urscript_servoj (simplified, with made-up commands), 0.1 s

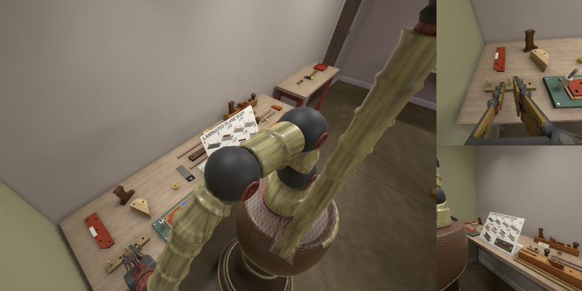R joints -68 20 60 72 -80 54 -33, 451 455 97, 79 -17 -58, -21 -98 -1, 19. Torso joints 346. Base. Camera 50 516 914, 36 -63 -69, -86 -51 2
servoj([-1.1894, 0.3427, 1.0460, 1.2632, -1.3893, 0.9486, -0.5815])
rq_move(218)
set_torso([0.346])
set_base([0.000, 0.000, 0.0000])

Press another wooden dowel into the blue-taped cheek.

servoj([-1.1618, 0.3701, 1.0489, 1.2419, -1.4133, 0.9277, -0.5774])
set_base([0.000, 0.000, 0.0001])
